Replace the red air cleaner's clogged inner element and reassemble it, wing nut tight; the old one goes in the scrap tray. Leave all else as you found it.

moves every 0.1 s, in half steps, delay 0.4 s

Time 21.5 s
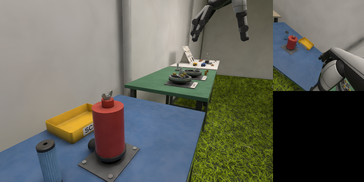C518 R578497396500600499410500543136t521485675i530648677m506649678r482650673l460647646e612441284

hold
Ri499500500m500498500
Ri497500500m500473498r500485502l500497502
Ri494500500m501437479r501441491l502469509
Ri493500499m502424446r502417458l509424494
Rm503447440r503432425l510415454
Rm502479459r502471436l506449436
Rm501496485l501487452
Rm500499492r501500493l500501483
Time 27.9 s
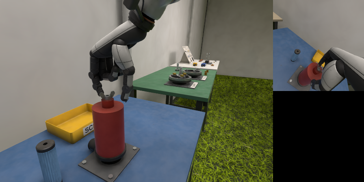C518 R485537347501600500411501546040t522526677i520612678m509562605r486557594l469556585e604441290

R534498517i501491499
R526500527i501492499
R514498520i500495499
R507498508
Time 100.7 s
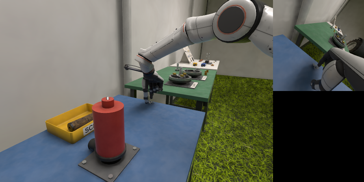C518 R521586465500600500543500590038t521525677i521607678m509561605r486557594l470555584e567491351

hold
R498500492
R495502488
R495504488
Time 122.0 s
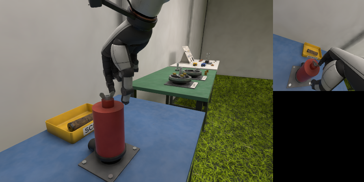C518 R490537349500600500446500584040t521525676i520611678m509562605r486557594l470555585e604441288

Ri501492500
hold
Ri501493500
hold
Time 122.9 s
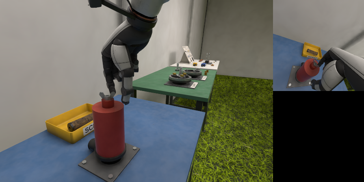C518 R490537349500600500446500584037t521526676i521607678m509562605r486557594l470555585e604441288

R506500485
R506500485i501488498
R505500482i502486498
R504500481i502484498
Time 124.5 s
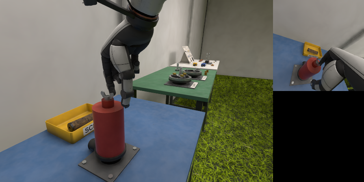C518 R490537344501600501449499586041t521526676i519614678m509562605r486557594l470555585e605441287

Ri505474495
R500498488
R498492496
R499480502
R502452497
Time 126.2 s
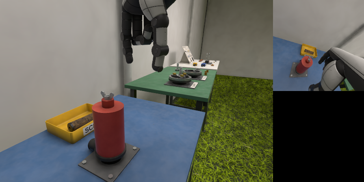C518 R506511336500600501448499585064t521508677i521624678m509562606r486557594l470555585e627442281

hold
R502500501
hold
hold
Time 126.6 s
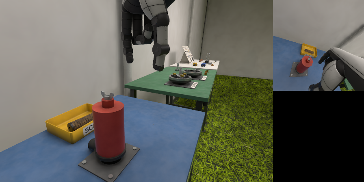C518 R506511336500600501448500585064t521508677i521624678m509562606r486557594l470555585e626442281

hold
hold
hold
hold
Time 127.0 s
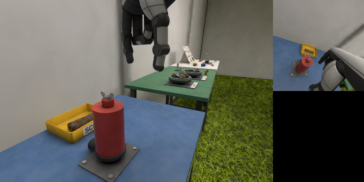C518 R506511336501600501448500585064t521508677i521624678m509562606r486557594l470555585e626442281

hold
hold
hold
hold
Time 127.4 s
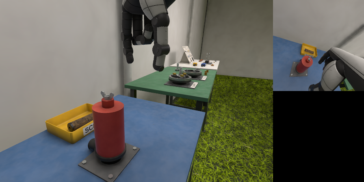C518 R506511336501600501448500585064t521508677i521624678m509562606r486557594l470555585e626442281

done
